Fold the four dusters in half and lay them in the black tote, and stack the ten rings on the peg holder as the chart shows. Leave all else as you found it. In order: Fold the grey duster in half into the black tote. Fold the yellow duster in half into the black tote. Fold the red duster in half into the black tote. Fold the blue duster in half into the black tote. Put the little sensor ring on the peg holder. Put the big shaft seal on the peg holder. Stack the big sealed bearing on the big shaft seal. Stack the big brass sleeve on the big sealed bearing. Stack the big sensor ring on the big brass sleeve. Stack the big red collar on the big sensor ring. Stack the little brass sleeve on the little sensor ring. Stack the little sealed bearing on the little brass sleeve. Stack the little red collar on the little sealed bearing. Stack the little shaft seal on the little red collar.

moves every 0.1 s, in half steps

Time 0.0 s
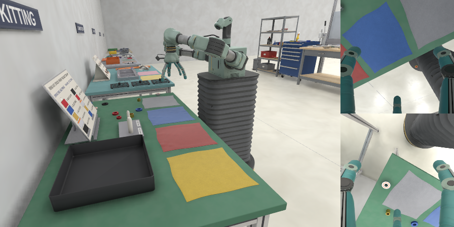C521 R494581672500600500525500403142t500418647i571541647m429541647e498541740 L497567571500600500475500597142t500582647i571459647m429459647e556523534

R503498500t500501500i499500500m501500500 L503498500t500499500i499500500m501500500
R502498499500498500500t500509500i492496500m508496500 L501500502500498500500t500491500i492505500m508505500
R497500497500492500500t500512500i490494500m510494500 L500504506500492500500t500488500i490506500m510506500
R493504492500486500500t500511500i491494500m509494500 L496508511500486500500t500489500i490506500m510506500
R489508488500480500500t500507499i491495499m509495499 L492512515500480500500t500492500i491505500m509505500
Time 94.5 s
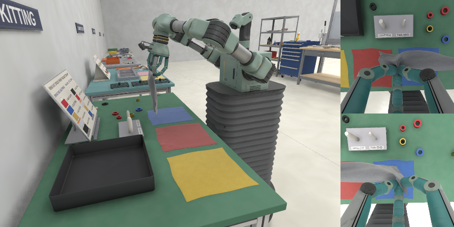C521 R470551547475597494527513595002t500493645i515507643m502503644e509505619 L478550510475597494434487574001t500509645i509495643m493497644e545506471

B512572499
B512572498
B512571498
B511570499
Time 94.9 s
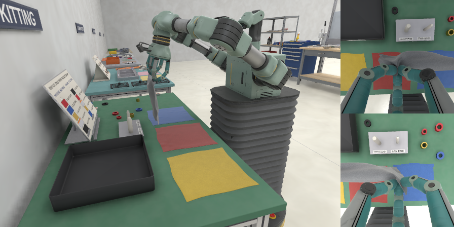C521 R472551516475597494527513595002t500493645i515507643m502503644e512505588 L480551479475597495434487574001t500509645i509495643m493497644e547506440

B511569499
B511567498
B511564498
B510561499
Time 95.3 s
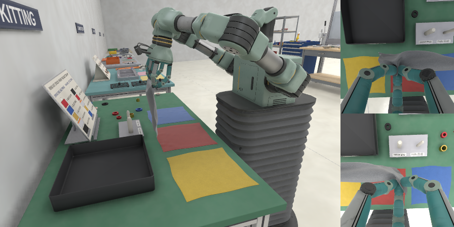C521 R474551487475597495528513595002t500493645i515507643m502503644e514505560 L482551450475597495434487574001t500509645i509495643m493497644e548506411

B509558499
B509555499
B508551499
B507546499
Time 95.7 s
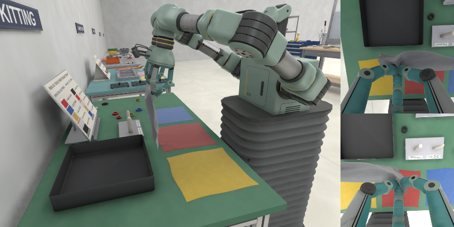C521 R476551464475597495528512595002t500493645i515507643m502503644e516505536 L483551427475597495434487574001t500509645i508495642m493497644e550506387

B507541499
B506537499
B505532499
B504526499
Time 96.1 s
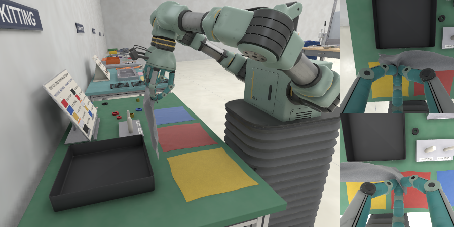C521 R477551450475597495528512595002t500493645i515507643m502503644e517505520 L484551412475597495435487575001t500509645i508495642m493497644e551506371

B504521500
B503515500
B502509500
hold
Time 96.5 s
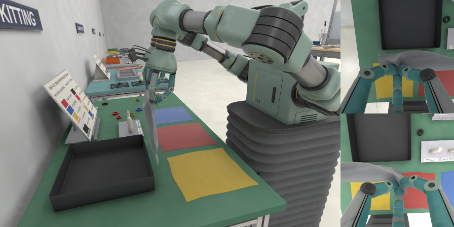C521 R477551444475597495528512595002t500493645i515507643m502503644e517505513 L484551406475597495435487574001t500509645i508495642m493497644e551506364

hold
hold
hold
hold
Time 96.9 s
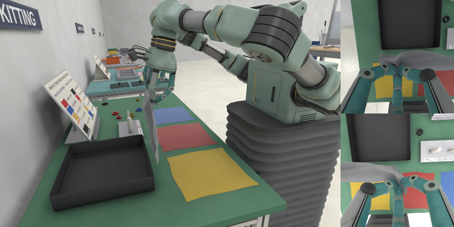C521 R477551445475597495528513595002t500493645i515507643m502503644e517505513 L484550408475597495435487575001t500509645i508495642m493497644e551506364

hold
hold
hold
hold
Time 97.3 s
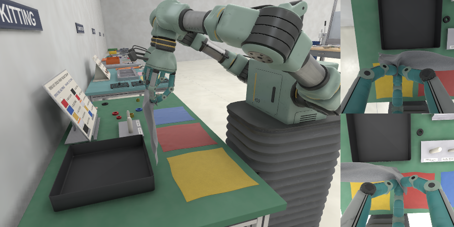C521 R477551444475597495528513595002t500493645i515507643m502503644e517505513 L484551407475597495435487574001t500509645i508495642m493497644e551506364

hold
hold
hold
hold
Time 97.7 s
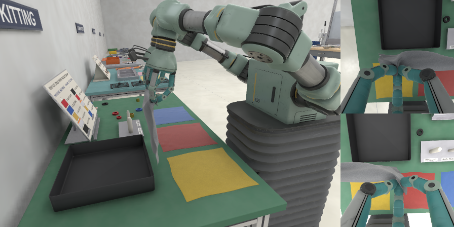C521 R477551444475597495528513595002t500493645i515507643m502503644e517505513 L484551407475597495435487575001t500509645i508495642m493497644e551506364

hold
hold
hold
hold
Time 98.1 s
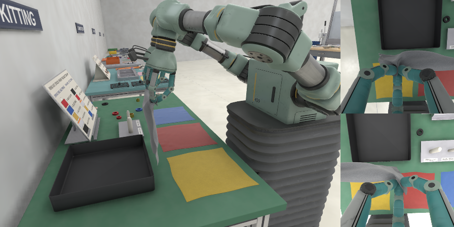C521 R477551444475597495528513595002t500493645i515507643m502503644e517505513 L484551407475597495435487575001t500509645i508495642m493497644e551506364

hold
hold
hold
R502494499
R500490494500500503500 L503498497500500503500
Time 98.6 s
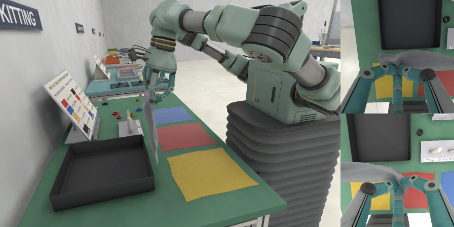C521 R477550444475597495528513595002t500493645i515507643m502503644e517505512 L484551407475597495435487575001t500509645i508495642m493497644e551506364

R499484490498500504500 L502498493498498504500
R498478489498498507500 L499498490498498507500
R495472486498498507500 L499498487498498507500
R493470482499498508500 L498500489499498508500
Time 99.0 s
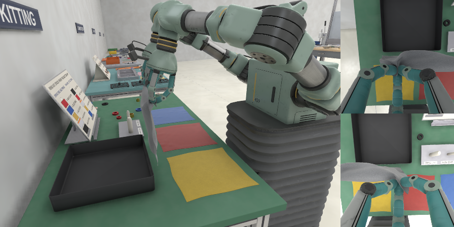C521 R476546442471596493527515595002t500493645i515507643m502503644e518503511 L484551405471596494434485574001t500509645i508495642m493497644e552507362

R490472479498498510500 L494500487498498510500
R486476481498498510500 L488500486498498510500
R478480484496500511500 L483498486498498510500
R474484488496500511500 L477498488498500510500
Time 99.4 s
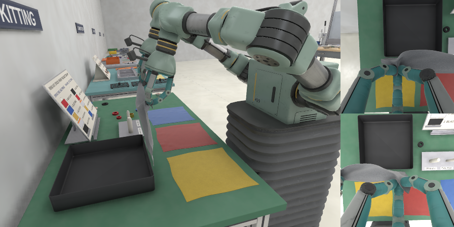C521 R472542438465593492525518595002t500493645i515507643m502503644e519502507 L480551402465593492434482573001t500509645i509495643m493497644e552508360

R468490491496500511500 L470498489496500511500
R464496492498500510500 L465498491496500511500
R461498492498500510500 L461498492496500511500
R462498490496500511500 L461498492496500511500
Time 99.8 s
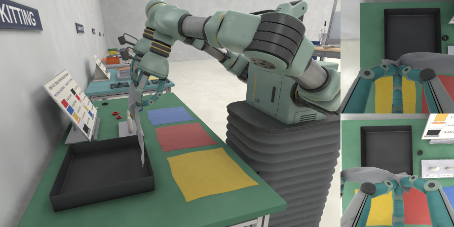C521 R465542436460591490524521595002t500493645i515507643m502503644e519503504 L473551400459591491436479574001t500509645i509495643m493497644e551509361

R465502493496500511500 L464504492498500510500
R468508494498500510500 L469508492497500508500
R472516495499500508500 L473516494498500507500
R476520494498500507500 L478520496498500507500
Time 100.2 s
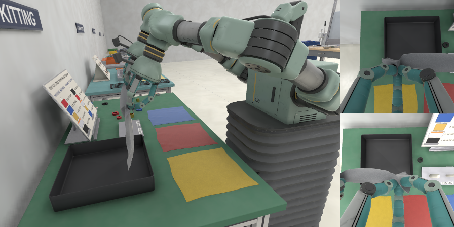C521 R458544434455588489523523595002t500493645i515507643m502503644e517505502 L467553399455588489437477574001t500509645i509495643m493497644e549511362

R482528497 L480528496
R485534498498500504500 L485534498498500504500
R487536498 L486538496
R487538498500500503500 L487538498498500504500
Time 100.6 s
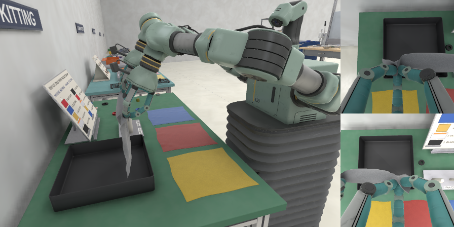C521 R455551433453587489522524594002t500493645i515507643m502503644e515509503 L463560398453587489437476574001t500509645i509495643m493497644e547516362

R489532499500500503500 L489532496
R492528499 L493528498500500503500
R494518500500500503500 L495518497
R497512500 L497514500
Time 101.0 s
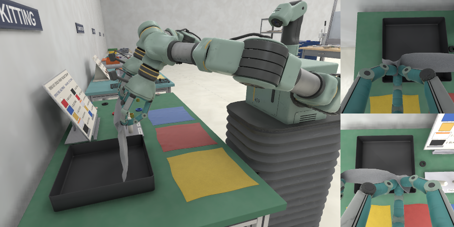C521 R453556433452587489522525594002t500493645i515507643m502503644e513513503 L461565398451587489438475574001t500509645i509495643m493497644e545519361

R498506501498500501500
R501502502
hold
hold
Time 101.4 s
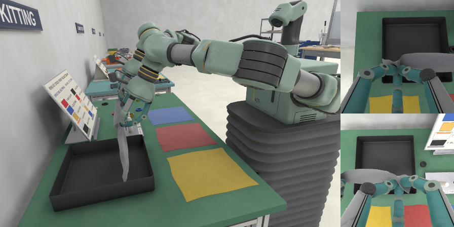C521 R452557433451587488522525594002t500493645i515507643m502503644e513514503 L461566398451587489438475574001t500509645i509495643m493497644e545520361

hold
hold
hold
hold
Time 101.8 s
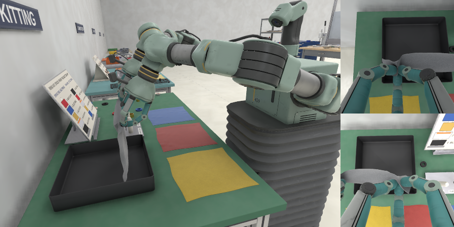C521 R452557433451587488522525594002t500493645i515507643m502503644e513514503 L461566398451587489438475574001t500509645i509495643m493497644e545520361

hold
L503498500
hold
hold
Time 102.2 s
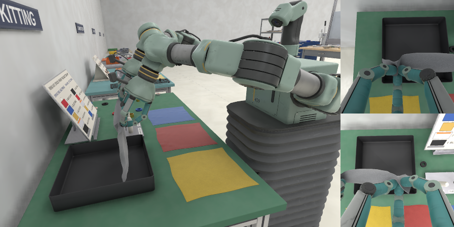C521 R452557433451587488522525594002t500493645i515507643m502503644e513514503 L461566397451587489438475574001t500509645i509495643m493497644e545520361

hold
hold
hold
hold
hold
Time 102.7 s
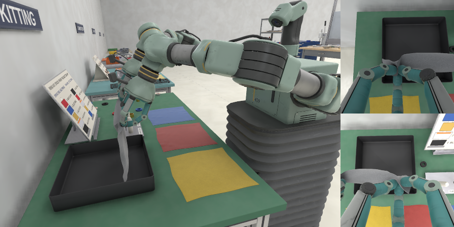C521 R452557433451587488522525594002t500493645i515507643m502503644e513514503 L461566397451587489438475574001t500509645i509495643m493497644e545520361

hold
hold
hold
hold
R501500504 L500498503
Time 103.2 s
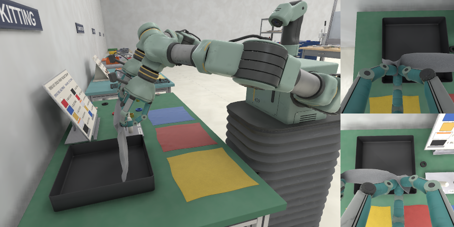C521 R452557433451587488522525594002t500493645i515507643m502503644e513514503 L461566397451587489438475574001t500509645i509495643m493497644e545520361

R500502506 L498500504
R495504507 L495504507498500501500
R492506509 L494508508
R491510511500500503500 L489510509500500503500
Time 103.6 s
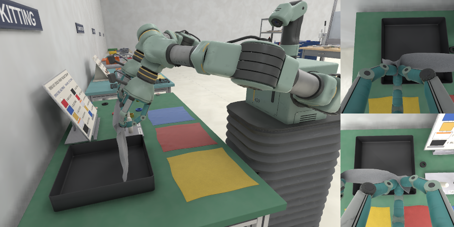C521 R451558434451587488522525594002t500493645i515507643m502503644e512515503 L460567398451586488438475574001t500509645i509495643m493497644e544521362

R489512512 L488512511500500503500
R486514512 L485514510
R482514510500502503500 L484514509498500504500
R481514506498502504500 L483514504
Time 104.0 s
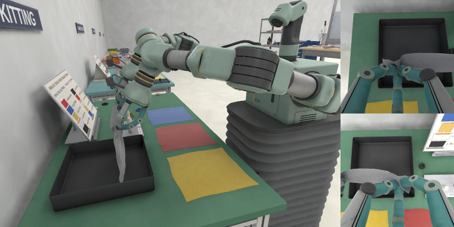C521 R448561435450586488521525594002t500493645i515507643m502503644e511517505 L456570400450586488438474574001t500509645i509495643m493497644e542523364

R481514503 L483514502498500504500
R482514500498500504500 L480516499498500504500
R479516497500500506500 L478516496500500506500
R478516496498500507500 L478514493500500506500
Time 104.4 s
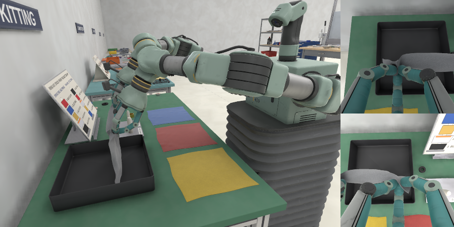C521 R444564435448584488521527594002t500493645i515507643m502503644e510520504 L452573400448584487439473574001t500509645i509495643m493497644e540526365

R478516496498500507500 L478514493498500507500
R476516494498500507500 L476516494
R476516494500500506500 L476518494498500507500
R476518494500500506500 L476520494498500507500
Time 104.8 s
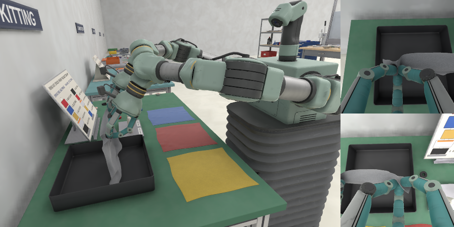C521 R439568434445582487520528594002t500493645i515507643m502503644e509523502 L447576399445582487440472575001t500509645i509495643m493497644e539529367

R476520494498500507500 L476520494498500507500
R475522495498500507500 L476520494498500507500
R475522495498500507500 L473522494498500507500
R475522495498500507500 L473524494498500507500
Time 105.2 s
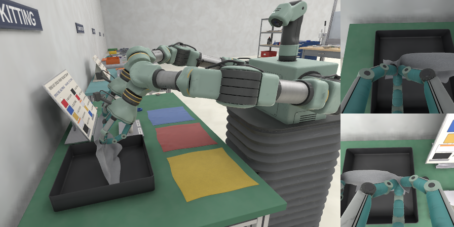C521 R434572433442580486519530594002t500493645i515507643m502503644e508527500 L442581397441580486441470575001t500509645i509495643m493497644e537534368

R473522494498500507500 L473522494498500507500
R473522494498500507500 L476524494498500507500
R475522493498500507500 L475522493498500507500
R475522495498500507500 L475524493498500507500
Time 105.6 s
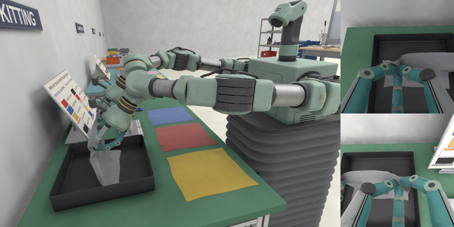C521 R428577431439578485518532593002t500493645i515507643m502503644e507532497 L436586396438577485442468575001t500509645i509495643m493497644e535538370

R475522495498500507500 L473522494498500507500
R475524495498500507500 L475522495498500507500
R476524494498500507500 L475522495498500507500
R475522495498500507500 L475522493498500507500
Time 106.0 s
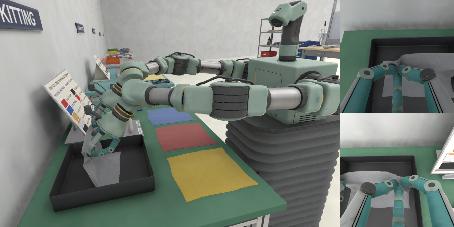C521 R422582430436575484516533593002t500493645i515507643m502503644e506537494 L431590395435574484444467576001t500509645i509495643m493497644e533543373

R475522495498500507500 L475524493498500507500
R475522495498500507500 L475522493498500507500
R475522495498502507500 L476524494498500507500
R475522495498502507500 L476522494498500507500
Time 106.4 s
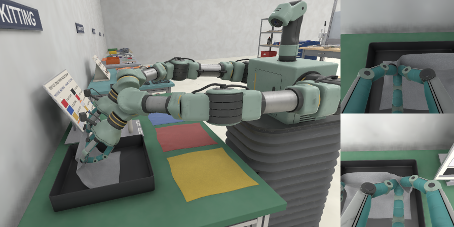C521 R417586429433572484515535593002t500493645i515507643m502503644e506542490 L425595393432572484445465576001t500509645i509495643m493497644e531548377

R476522494499500508500 L476524494498500507500
R476524494499500508500 L475522493498500507500
R476522494498500507500 L476522494498500507500
R479520497497500505500 L479518494
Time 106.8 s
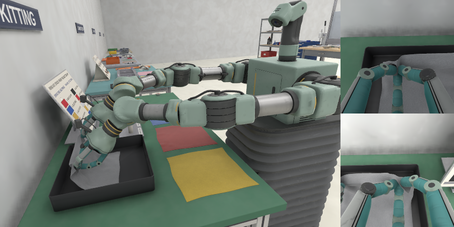C521 R411591427430569483514536592002t500493645i515507643m502503644e507548483 L419600392430569483446464576001t500509645i509495643m493497644e530554383

R485516498500500506500i488494494 L483516496500500506500
R492512499500500506500 L490512498
R497506500 L497508497498500504500
R503502503 L503502500
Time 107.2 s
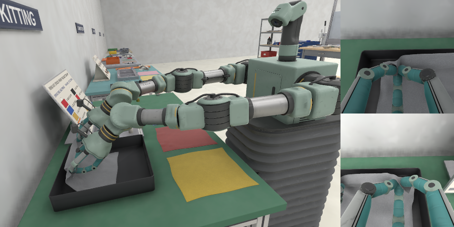C521 R407594426428567483513537592002t500493645i515507643m502503644e510552475 L416603391428567483447463576001t500509645i509495643m493497644e529557390

hold
hold
hold
hold
L508496501
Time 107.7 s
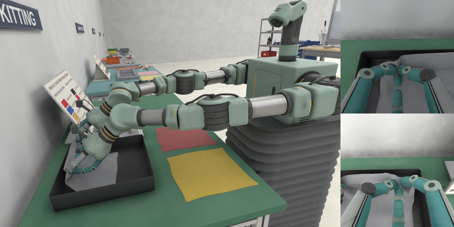C521 R407594426428567483513537592002t500493645i515507643m502503644e511553472 L415604391428567483447463577001t500509645i509495643m493497644e528558390

hold
R512500505 L508498501
R512502505 L510500502
R514506507 L511504501502500499500
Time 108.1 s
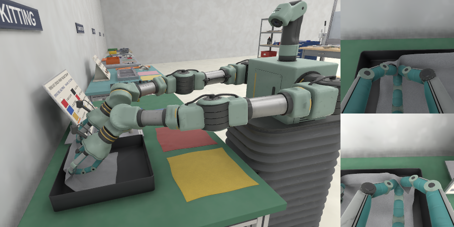C521 R407595426428567483513537592002t500493645i515507643m502503644e511553473 L415604391428567483448463577001t500509645i509495643m493497644e528558391

R514510507500500497500 L511506501m515508490
R517514507 L513510499500500497500
R520516504500500497500 L514512501500500497500
R521516509500500497500 L516512500500500494500
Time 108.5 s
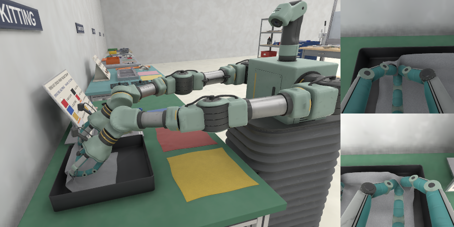C521 R408598426429568483513536592002t500493645i515507643m502503644e510554475 L416607391429568483447463576001t500509645i509495643m493497644e528559391

R522516507500500494500 L518512503502500493500
R522516507502500493500 L520510504502500493500
R527514506502500490500 L523508502502500493500
R529512506502500490500 L524506500502500490500
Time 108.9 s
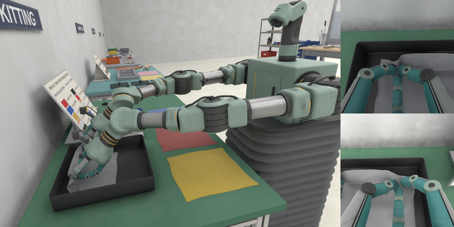C521 R411602427433572484515535593002t500493645i515507643m502503644e509555478 L418609391432572484445465576001t500509645i509495643m493497644e528560392

R531510508502500490500 L527504500504500489500
R532510509502500490500 L527502503504500489500
R532510509502500487500 L527502503504500489500
R531510508502500487500 L525502505502500487500
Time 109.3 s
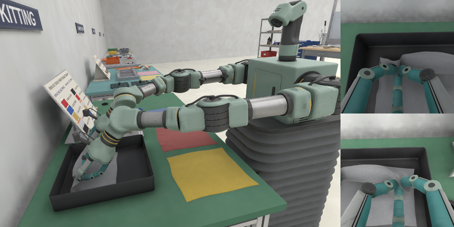C521 R416605428438577485518532593002t500493645i515507643m502503644e507554482 L421611391438577486442468575001t500509645i509495643m493497644e529559390

R531510505502500487500 L525502505502500487500
R531510505504500489500 L527502503502500487500
R531510508504500489500 L528504502504498489500
R531510508504500486500 L530502503504498489500
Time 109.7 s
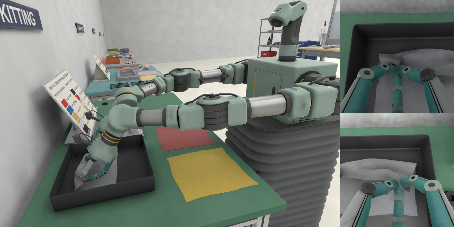C521 R421607429444582487520529594002t500493645i515507643m502503644e507553484 L425612392444582487440471574001t500509645i509495643m493497644e528558392

R531510508504500486500 L531502502502500487500
R531510505502500485500 L531502502502500485500
R532510506502500485500 L532502504502500485500
R531510508502500485500 L532502506504500486500
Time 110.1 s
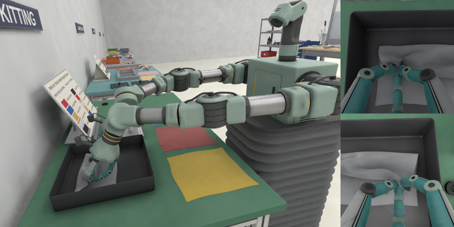C521 R425610429452587488522525594002t500493645i515507643m503503644e507553484 L429613393452587488437475574001t500509645i509495643m493497644e528557394

R532510506504500486500 L532502506504500486500
R532510506504500486500 L532502504504500486500
R532510506504500486500 L534502505504500486500
R532510509504500486500 L530502503502500490500
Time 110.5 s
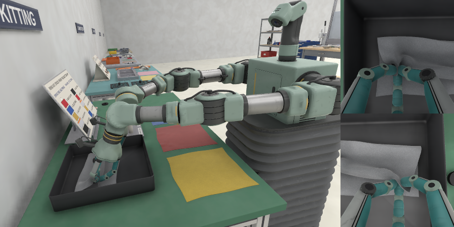C521 R431613430460591490524521595002t500493645i515507643m503503644e507552484 L433615393460591491435479573001t500509645i509495643m493497644e528557398

R531510508504500486500 L524500503502500493500
R522506504502500490500
hold
hold
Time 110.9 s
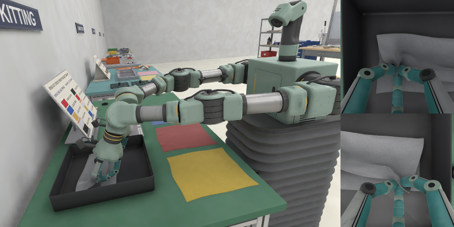C521 R433614431465593491525518595002t500493645i515507643m503503644e507553483 L434615394462592491435480573001t500509644i509495642m493497644e528557400

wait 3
R507498505
hold
R508496506
hold
